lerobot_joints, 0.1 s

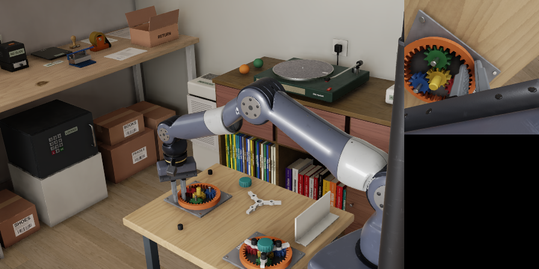R joints -20 74 37 0 69 39, 665 223 821, -1 0 -100, 33 94 0, 13. Torso joints 508. Base. Camera -570 826 1670, 79 -44 -43, -52 -85 -7
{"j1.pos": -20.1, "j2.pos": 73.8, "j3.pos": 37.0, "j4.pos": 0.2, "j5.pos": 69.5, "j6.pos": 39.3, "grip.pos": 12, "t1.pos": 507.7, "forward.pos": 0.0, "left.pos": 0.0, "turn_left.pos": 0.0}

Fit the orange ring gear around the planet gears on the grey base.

{"j1.pos": -20.1, "j2.pos": 73.6, "j3.pos": 37.6, "j4.pos": 0.3, "j5.pos": 68.8, "j6.pos": 39.3, "grip.pos": 0, "t1.pos": 507.6, "forward.pos": 0.0, "left.pos": 0.1, "turn_left.pos": 0.0}
